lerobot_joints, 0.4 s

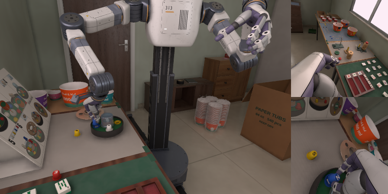R joints 63 56 -101 85 81 -94 170, 389 -413 826, -11 14 -98, -77 -64 0, 7, tips 15 31 124, 15 61 126, 7 44 67, -10 41 60, -22 41 54. L joints 46 13 -25 105 35 -83 69, 625 17 1184, 11 -73 -67, -98 -19 5, 96, tips 15 12 123, 21 -106 124, 4 -106 125, -13 -107 122, -28 -104 102. Torso joints 801. Base. Camera 1078 -285 1200, -92 13 -36, 13 99 3
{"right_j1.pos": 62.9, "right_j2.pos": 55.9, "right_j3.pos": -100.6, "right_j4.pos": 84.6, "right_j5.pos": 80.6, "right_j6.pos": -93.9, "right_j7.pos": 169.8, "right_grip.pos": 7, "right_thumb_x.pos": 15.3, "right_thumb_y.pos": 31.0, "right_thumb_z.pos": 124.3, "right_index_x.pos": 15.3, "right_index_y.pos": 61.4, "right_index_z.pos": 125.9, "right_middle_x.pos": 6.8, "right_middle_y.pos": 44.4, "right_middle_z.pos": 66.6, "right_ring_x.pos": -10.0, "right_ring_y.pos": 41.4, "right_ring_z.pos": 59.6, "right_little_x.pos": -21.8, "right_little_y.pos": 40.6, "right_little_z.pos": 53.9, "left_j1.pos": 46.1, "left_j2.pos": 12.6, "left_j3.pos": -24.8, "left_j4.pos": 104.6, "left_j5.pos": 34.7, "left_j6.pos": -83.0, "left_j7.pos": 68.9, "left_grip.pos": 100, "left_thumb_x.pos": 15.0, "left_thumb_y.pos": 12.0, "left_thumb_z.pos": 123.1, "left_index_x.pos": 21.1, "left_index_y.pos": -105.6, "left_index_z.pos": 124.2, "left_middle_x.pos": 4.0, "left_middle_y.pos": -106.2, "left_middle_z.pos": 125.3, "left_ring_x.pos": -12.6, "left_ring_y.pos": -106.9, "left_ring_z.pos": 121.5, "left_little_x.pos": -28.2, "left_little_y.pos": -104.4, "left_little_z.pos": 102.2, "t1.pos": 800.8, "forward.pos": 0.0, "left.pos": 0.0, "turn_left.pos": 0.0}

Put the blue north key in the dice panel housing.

{"right_j1.pos": 62.5, "right_j2.pos": 55.6, "right_j3.pos": -100.6, "right_j4.pos": 84.3, "right_j5.pos": 80.2, "right_j6.pos": -93.4, "right_j7.pos": 169.7, "right_grip.pos": 0, "right_thumb_x.pos": 15.9, "right_thumb_y.pos": 36.4, "right_thumb_z.pos": 123.1, "right_index_x.pos": 15.7, "right_index_y.pos": 55.6, "right_index_z.pos": 124.5, "right_middle_x.pos": 6.7, "right_middle_y.pos": 44.5, "right_middle_z.pos": 66.6, "right_ring_x.pos": -10.0, "right_ring_y.pos": 41.5, "right_ring_z.pos": 59.5, "right_little_x.pos": -21.5, "right_little_y.pos": 40.6, "right_little_z.pos": 53.8, "left_j1.pos": 46.1, "left_j2.pos": 12.6, "left_j3.pos": -24.8, "left_j4.pos": 104.5, "left_j5.pos": 34.7, "left_j6.pos": -82.9, "left_j7.pos": 68.8, "left_grip.pos": 100, "left_thumb_x.pos": 15.0, "left_thumb_y.pos": 12.0, "left_thumb_z.pos": 123.1, "left_index_x.pos": 21.1, "left_index_y.pos": -105.6, "left_index_z.pos": 124.2, "left_middle_x.pos": 4.0, "left_middle_y.pos": -106.2, "left_middle_z.pos": 125.3, "left_ring_x.pos": -12.6, "left_ring_y.pos": -106.9, "left_ring_z.pos": 121.5, "left_little_x.pos": -28.2, "left_little_y.pos": -104.4, "left_little_z.pos": 102.2, "t1.pos": 800.9, "forward.pos": -0.2, "left.pos": 0.0, "turn_left.pos": 0.0}
